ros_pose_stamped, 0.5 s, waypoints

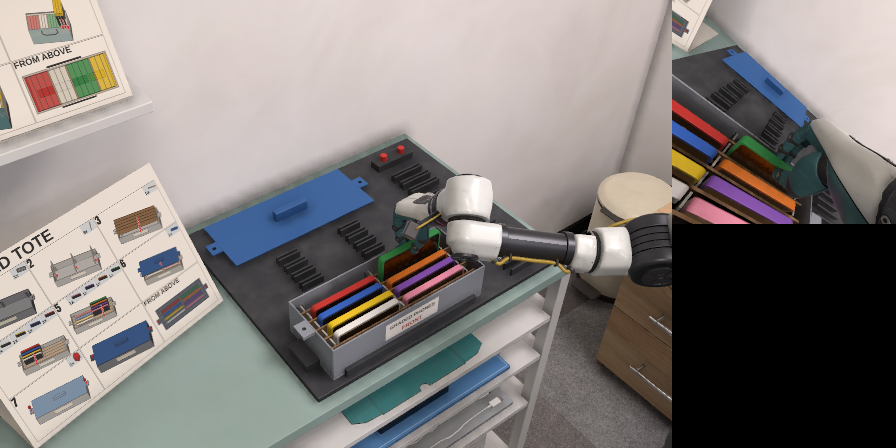R 516 -480 119, 0 -9 -100, 53 -84 8, 6, tips 15 36 124, 23 58 125, 7 57 125, -9 41 57, -21 38 54. Base. Camera 720 555 1106, -5 -74 -67, -100 7 -1
pose: {position: {x: 0.5160, y: -0.4798, z: 0.1195}, orientation: {x: 0.960, y: 0.276, z: -0.013, w: 0.045}}
gripper: {position: 0.0063}
thumb: {thumb_x: 0.0153, thumb_y: 0.0363, thumb_z: 0.1239}
index: {index_x: 0.0228, index_y: 0.0576, index_z: 0.1252}
middle: {middle_x: 0.0073, middle_y: 0.0575, middle_z: 0.1254}
ring: {ring_x: -0.0094, ring_y: 0.0412, ring_z: 0.0571}
little: {little_x: -0.0207, little_y: 0.0383, little_z: 0.0539}
base: {forward: 0.0000, left: 0.0000, turn_left: 0.000}

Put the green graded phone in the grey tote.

pose: {position: {x: 0.5161, y: -0.4792, z: 0.0961}, orientation: {x: 0.960, y: 0.276, z: -0.012, w: 0.045}}
gripper: {position: 0.0000}
thumb: {thumb_x: 0.0212, thumb_y: 0.0772, thumb_z: 0.0991}
index: {index_x: 0.0194, index_y: 0.0353, index_z: 0.1142}
middle: {middle_x: 0.0042, middle_y: 0.0355, middle_z: 0.1124}
ring: {ring_x: -0.0095, ring_y: 0.0413, ring_z: 0.0565}
little: {little_x: -0.0201, little_y: 0.0383, little_z: 0.0543}
base: {forward: -0.0003, left: -0.0005, turn_left: 0.001}
